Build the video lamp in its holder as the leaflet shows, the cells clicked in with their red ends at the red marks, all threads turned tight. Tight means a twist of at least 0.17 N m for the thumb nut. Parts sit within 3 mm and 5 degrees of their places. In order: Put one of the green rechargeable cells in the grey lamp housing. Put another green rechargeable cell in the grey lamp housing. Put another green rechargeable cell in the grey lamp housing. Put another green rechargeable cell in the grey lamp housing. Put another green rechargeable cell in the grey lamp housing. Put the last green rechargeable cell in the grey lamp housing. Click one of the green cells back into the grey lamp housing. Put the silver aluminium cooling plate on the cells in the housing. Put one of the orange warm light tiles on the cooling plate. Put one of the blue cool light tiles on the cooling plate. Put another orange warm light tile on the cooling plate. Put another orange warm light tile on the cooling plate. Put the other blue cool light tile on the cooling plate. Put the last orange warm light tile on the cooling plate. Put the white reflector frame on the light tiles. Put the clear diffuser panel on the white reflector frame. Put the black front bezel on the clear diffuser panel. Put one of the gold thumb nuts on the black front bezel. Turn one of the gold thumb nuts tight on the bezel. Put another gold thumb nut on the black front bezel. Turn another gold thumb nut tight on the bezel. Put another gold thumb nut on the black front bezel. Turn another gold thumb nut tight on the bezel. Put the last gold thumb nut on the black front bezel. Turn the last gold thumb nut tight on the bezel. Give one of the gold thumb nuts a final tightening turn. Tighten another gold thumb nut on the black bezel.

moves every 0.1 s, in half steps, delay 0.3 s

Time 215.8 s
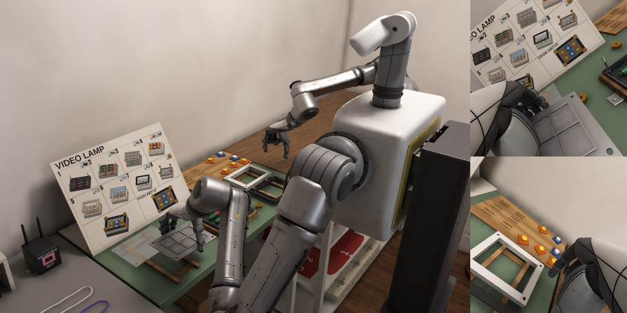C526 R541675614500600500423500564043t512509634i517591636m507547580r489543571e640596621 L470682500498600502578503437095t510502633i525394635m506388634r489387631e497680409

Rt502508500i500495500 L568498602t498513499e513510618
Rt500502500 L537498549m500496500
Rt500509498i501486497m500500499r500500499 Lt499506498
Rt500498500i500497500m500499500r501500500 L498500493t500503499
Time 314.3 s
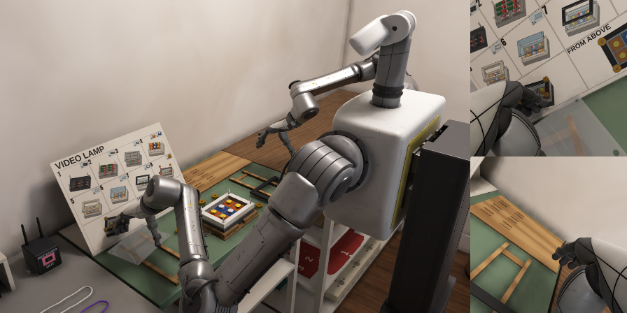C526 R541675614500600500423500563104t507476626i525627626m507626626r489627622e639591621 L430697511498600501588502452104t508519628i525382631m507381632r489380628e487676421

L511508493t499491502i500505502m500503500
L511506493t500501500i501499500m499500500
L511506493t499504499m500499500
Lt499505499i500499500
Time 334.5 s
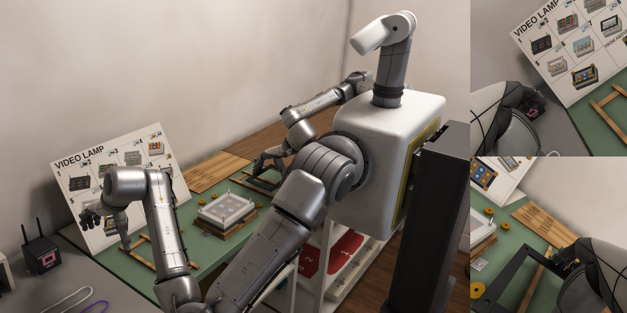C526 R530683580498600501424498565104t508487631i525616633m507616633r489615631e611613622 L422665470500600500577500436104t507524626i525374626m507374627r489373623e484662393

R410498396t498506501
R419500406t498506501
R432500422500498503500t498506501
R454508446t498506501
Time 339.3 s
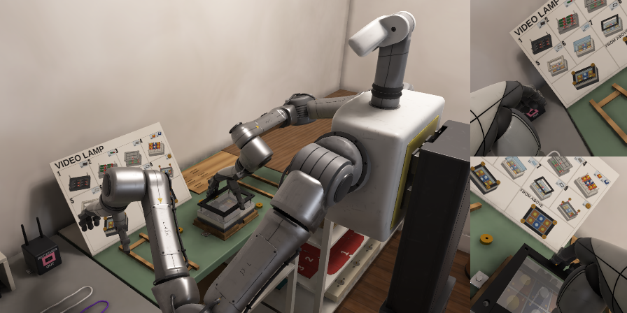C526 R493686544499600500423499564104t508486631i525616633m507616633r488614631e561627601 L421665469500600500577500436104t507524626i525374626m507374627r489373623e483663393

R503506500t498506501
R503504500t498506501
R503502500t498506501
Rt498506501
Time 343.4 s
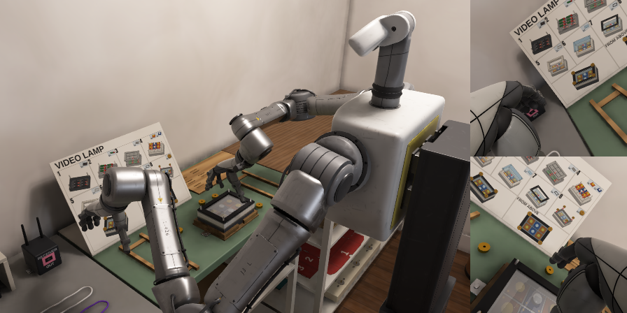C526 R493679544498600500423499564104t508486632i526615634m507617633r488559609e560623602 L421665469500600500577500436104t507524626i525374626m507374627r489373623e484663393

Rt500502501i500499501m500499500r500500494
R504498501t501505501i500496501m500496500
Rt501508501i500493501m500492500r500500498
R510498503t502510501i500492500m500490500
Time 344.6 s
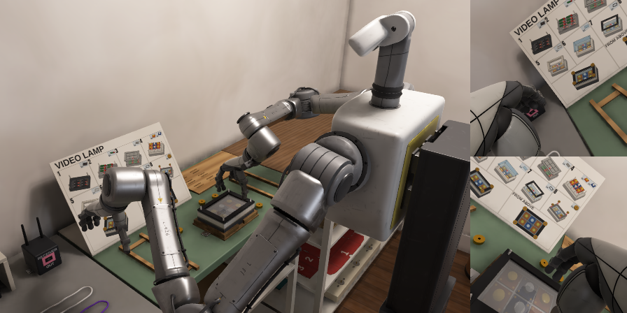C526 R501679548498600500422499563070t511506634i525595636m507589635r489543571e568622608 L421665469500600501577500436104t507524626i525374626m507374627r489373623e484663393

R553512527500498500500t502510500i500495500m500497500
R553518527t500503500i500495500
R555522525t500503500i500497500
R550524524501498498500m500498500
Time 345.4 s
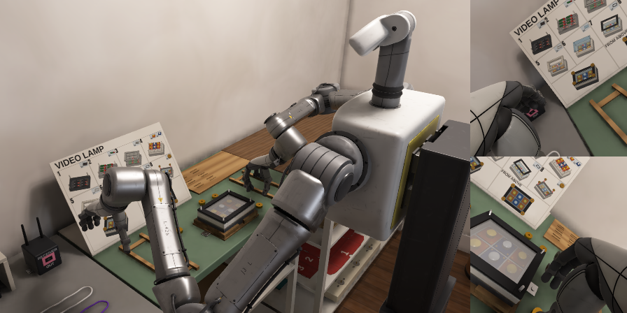C526 R523685559499600501421498561039t514522634i525578636m507577635r489543571e591622617 L422665469500600501577500436104t507524626i525374626m507374627r489373623e484663393

R515524504t500501500
R506520502502500501500
R504516501
R503508500
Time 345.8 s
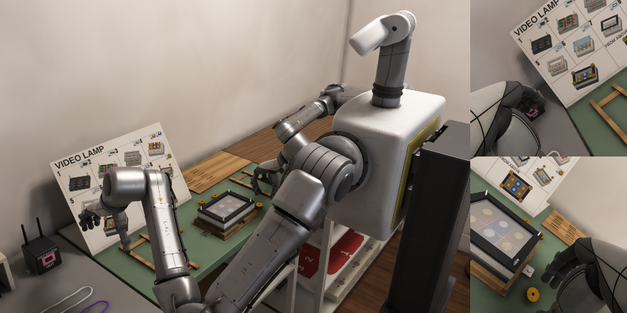C526 R528691562499600501421499561039t514523634i525578636m507578635r489543571e597624618 L422665470500600500577500436104t507524626i525374626m507374627r489373623e484663393

R503502500
R501500498
hold
hold
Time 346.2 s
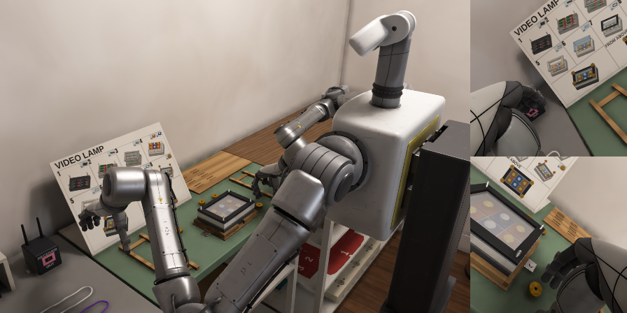C526 R528694563499600502421498561038t514523634i525578636m507578635r489543571e597625618 L422665470500600500577500436104t507524626i525374626m507374627r489373623e484662393

R493506502i500499500m500499500
R483514504t501504500i500495500m500496500
R479524506i500495500m500495500
R479528506t501504500i500494500m500495500
R488526505499500502500t501504500i500494500m500495500
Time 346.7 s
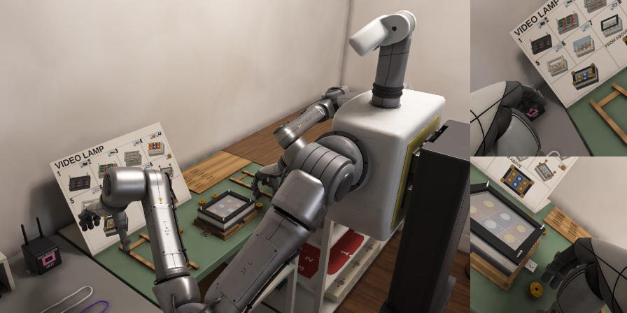C526 R527695563499600502421498561037t514524634i525577636m507577635r489543571e596626617 L422665469500600500577500436104t507524626i525374626m507374627r489373623e484662393

R499518502i500494500m500495500
Rt501504500i500494500m500495500
Rt501504500i500494500m500495500
R503500500i500494500m500495500
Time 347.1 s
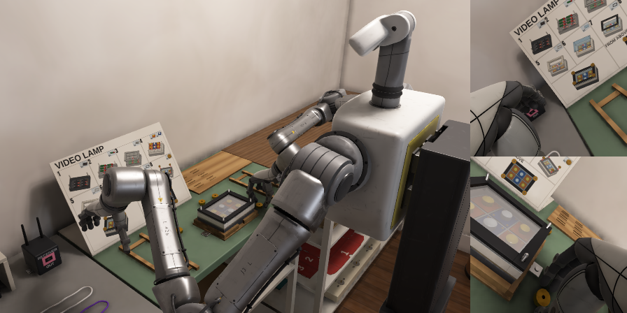C526 R523701564499600501421498561025t515529634i525569636m507571635r489543571e595629616 L421665470500600500577500436104t507524626i525374626m507374627r489373623e484662393

Rt500501500i500498500m500499500
Rt501507498i499497498m500498498r500500499
Rt501514496i499494497m500495497r500500497
Rt502518495i498492497m500492497
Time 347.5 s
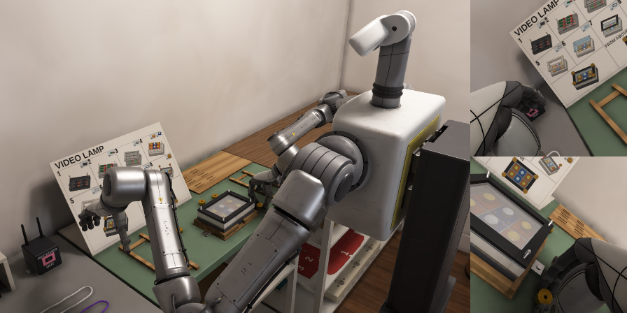C526 R523701564498600501421498561018t515530634i526564636m507566636r489543571e596629616 L422665469500600500577500436104t507524626i525374626m507374627r489373623e484662393

Rt501516495r500500497
R503496500t501516495i498491497m499492497r500500497
R503486500t501516495r500500497
R502470501500498500500t501516495r500501497
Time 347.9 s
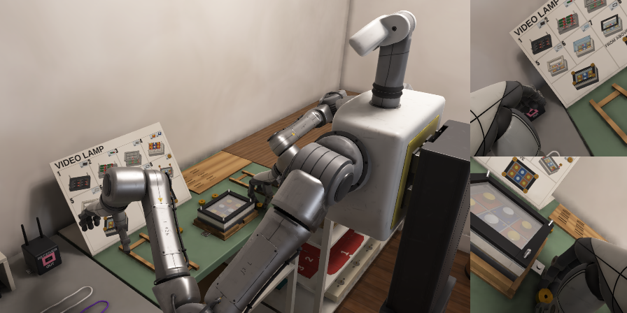C526 R523701564498600501421498561016t516533634i526564635m507566635r489544569e596629616 L422665470500600500577500436104t507524626i525374626m507374627r489373623e484662393

R501444498500496500500t501515496r500501497
R500422494500488500500t501515496r500501497
R493418486500460500500t501515496r500501497
R487430476498428499500t501516495
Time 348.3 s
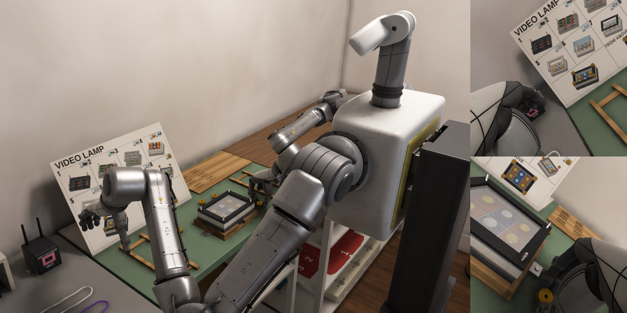C526 R523697564499600501420498560015t516533634i526564635m506566635r489544565e595625617 L421665470500600500577500436104t507524626i525374626m507374627r489373623e484662393

R482456469498408499500t501516495r500501498
R482480469498404499500t501516495r500501499
R487492476499424502500t501516495r500501499
R490496487497450503500t501516495
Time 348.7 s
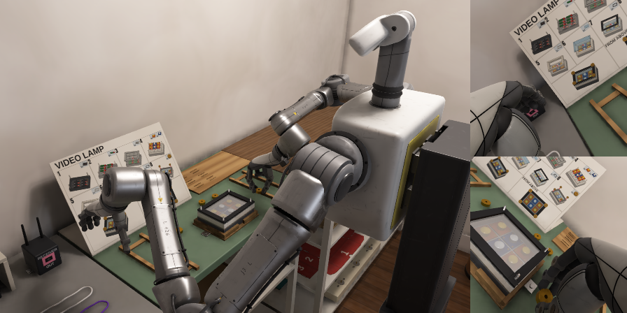C526 R521682560499600501404499527016t516533634i525564635m506566635r489545561e598608621 L422665469500600501577500436104t507524626i525374626m507374627r489373623e484662393

R495498493497476500500t500516495
R501500498497492500500t500516495
R504500498t500516495
Rt500516495
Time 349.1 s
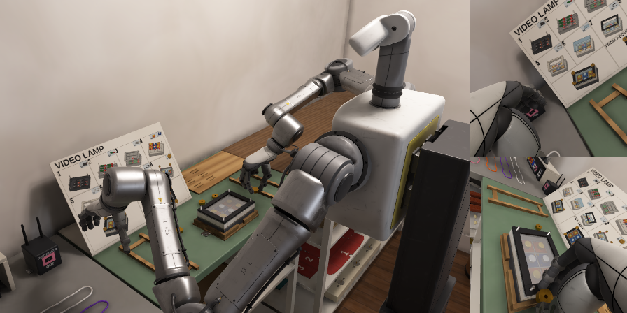C526 R518680555499600500402499479015t516533634i525564635m506566635r489547560e597600622 L421665470500600500577500436104t507524626i525374626m507374627r489373623e484662393

R501498498t500516495
R497500495t500516495
R493502489t500516495
R490506484t500516495
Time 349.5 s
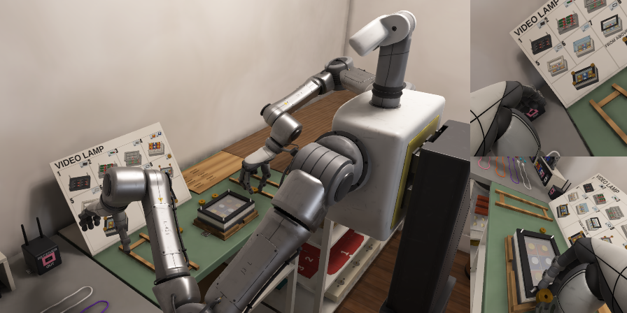C526 R518680555499600499402498478015t516533634i525564635m506566635r489547560e598600622 L422665470500600500577500436104t507524626i525374626m507374627r489373623e484662393

R487508481t500516495
R492510485t500516495
R496508492t500516495
R501506498t500516495
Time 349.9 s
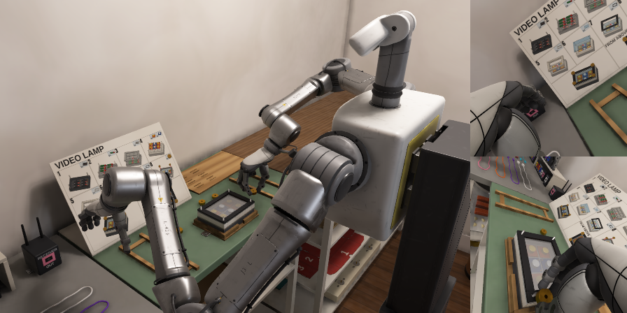C526 R516682553499600499402499478015t516533634i525564635m506566635r489547560e594602621 L422665470500600500577500436104t507524626i525374626m507374627r489373623e484662393

R503506500t500516495
R503506500t499516495
R503506500502500501500t499516495
Rt499516495
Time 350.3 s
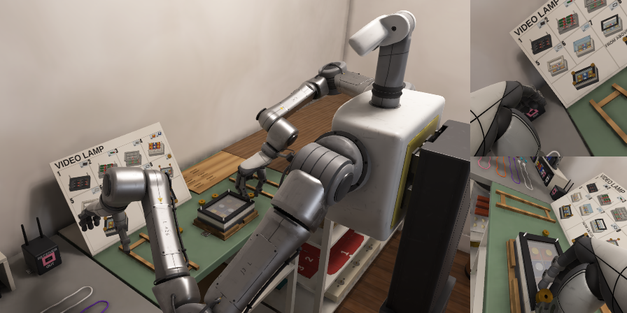C526 R515684551499600499402499478015t516533634i525564635m506566635r489547560e592604621 L421665469500600500577500436104t507524626i525374626m507374627r489373623e484662393

Rt499516495
Rt499516495
Rt499516495
R503500500t499516495
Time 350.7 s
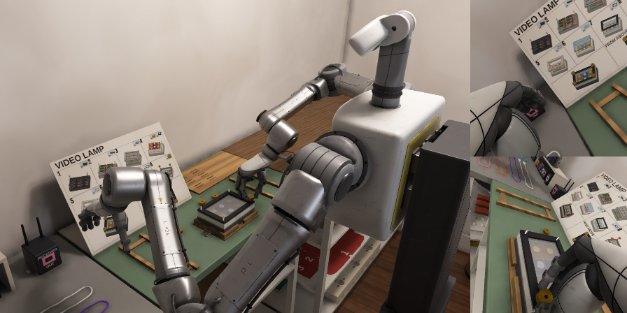C526 R515685551498600500402498478015t516533634i525564635m506566635r489547560e592605621 L422665469500600500577500436104t507524626i525374626m507374627r489373623e484662393

R503504500t499516495
R503506500500504500500t499516495
R503506500500526500500t499516495
R503504500500552500500t499515495
R503504500500582500500t499516495
R501504498500608500500t498515495
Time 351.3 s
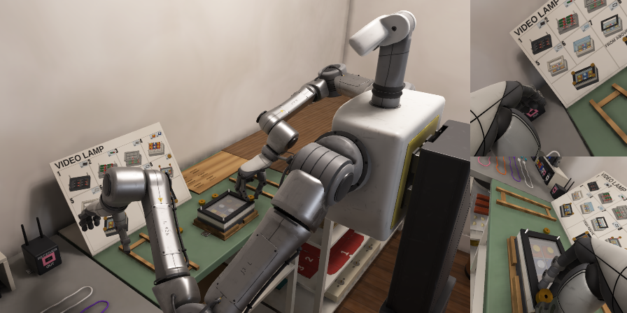C526 R515686551498600500402498481015t516533634i526564635m506565635r489547560e592608620 L421665469500600500577500436104t507524626i525374626m507374627r489373623e484662393

R501504498502622501500t498515495
R501504498503624500500t498515495e379550432
R501504498501622498500t498516495e362490431
R501502498503622497500t498516495e366458432
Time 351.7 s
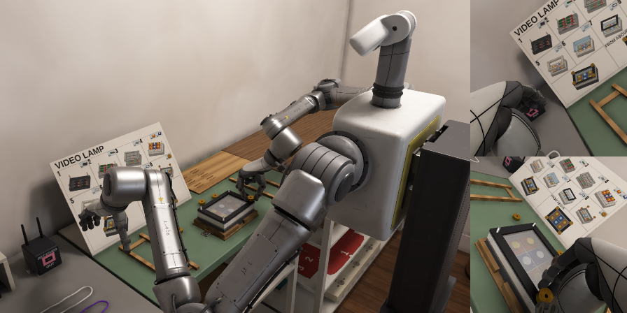C526 R515686551498600499410499544015t516533634i526564635m506565635r489547560e581626613 L422665469500600500577500436104t507524626i525374626m507374627r489373623e484662393

R501502498503624497500t498516496e381438434
R503502500503622497500t498516496e407438443
R502502501503622497500t498515496e431444452
R502502501501622498500t498515495e448448462
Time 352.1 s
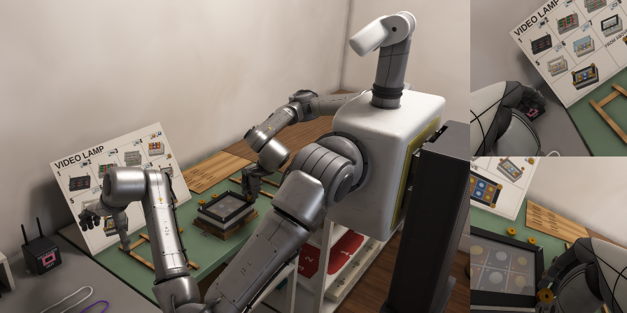C526 R515686551499600500479500598015t516533633i526564635m506565635r489547560e556619599 L421665470500600500577500436104t507524626i525374626m507374627r489373623e483663393

R502502501500624500500t498515495e464442475
R503502503498624499500t498515495e478438486
R502502501498624499500t498515495e502466507
R502502501499624502500t498516495
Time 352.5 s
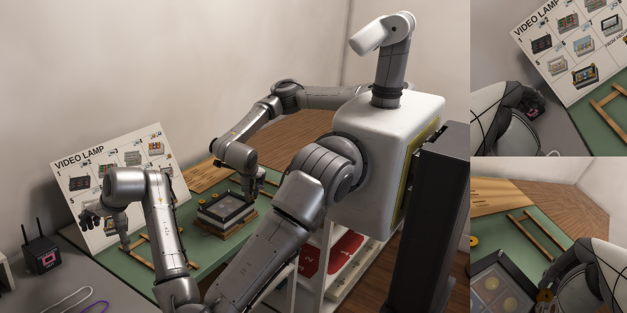C526 R515686551501600502563498578015t516533634i526564635m506565635r489547560e545607592 L421665469500600500577500436104t507524626i525374626m507374627r489373623e483663393

R502502501499624502500t497515495
R503502503497624500500t497515496
R503502503499622502500t497515496
R503502503499624502500t497515496
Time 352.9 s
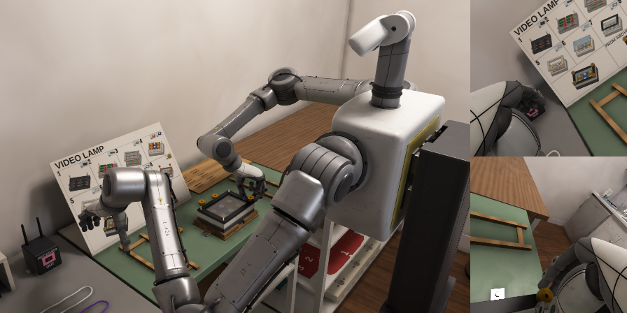C526 R515686551502600501600498499015t516533633i526564635m506565635r489547560e549606597 L421665469500600501577500436104t507524626i525374626m507374627r489373623e484663393

R503502503499624502500t497515495
R503504503499624502500t497515495m501494498
R503504503497622503500t497515495
R503502503497620503500t497515495
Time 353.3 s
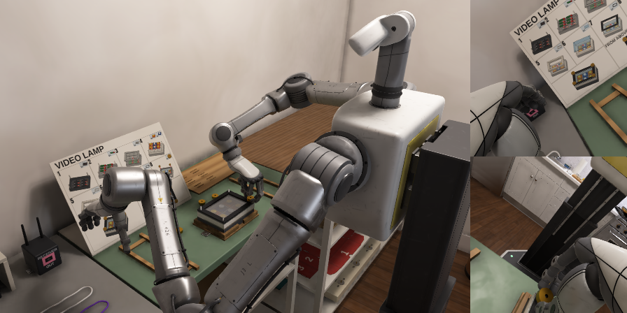C526 R515686551502600500562499421015t516533634i526564635m506565635r489547560e568611610 L422665469500600501577500436104t507524626i525374626m507374627r489373623e484663393

R503502503499598502500t497515495
R503502503499572502500t497515495
R503502500499540502500t497515495
Rt497515495
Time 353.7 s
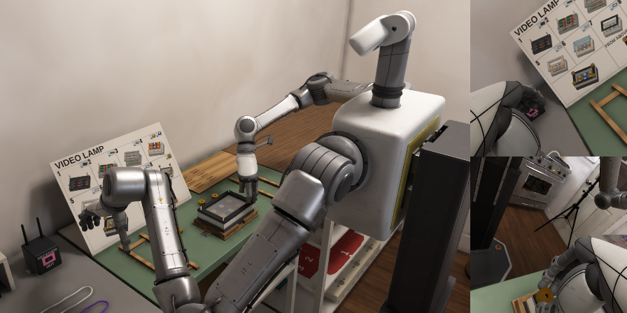C526 R515686551500600499481499402015t516533633i526564635m507566635r489547560e587610618 L422665469500600501577500436104t507524626i525374626m507374627r489373623e484663393

R504502501499502502500t497516495
Rt497516495
R503502503500496500500t498512497i499494498m500495498
R502500501500476500500t499504499i500498499m500498499
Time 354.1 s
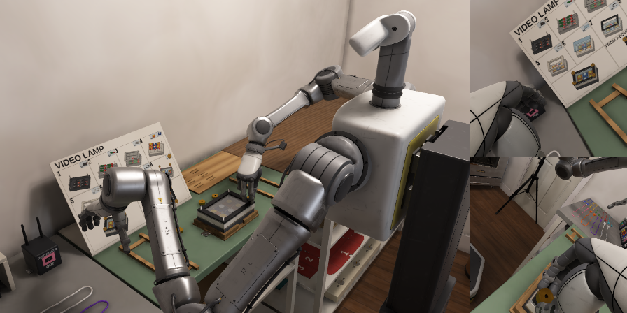C526 R515686551500600498457498410015t516533633i526564635m507565635r489547560e590608620 L421665469500600500577500436104t507524626i525374626m507374627r489373623e484663393

R502496501502450501500t500499500i499500500m500501500
R502490501500418500500i499500500
R500484500500392500500t500499500i500501500
R500484497500380500500t500499500m500500499
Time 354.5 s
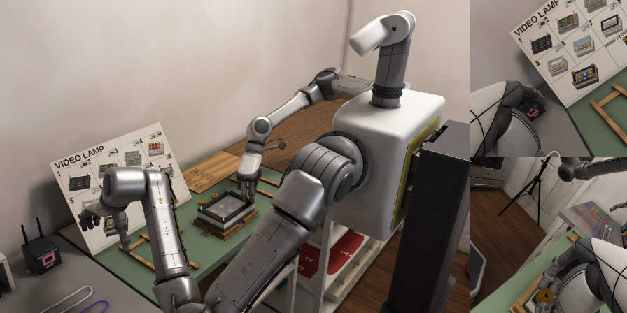C526 R515686551500600498469498405017t516532634i526564635m507566635r489547560e588610619 L422665469500600500577500436104t507524626i525374626m507374627r489373623e484663393

R500490497501378498500t500497500i500502500m500502500
R501494496503378500500i500503500m500504500
R501496496503378500500i500506500m500505500r500498505
R503498497503378500500t500500501
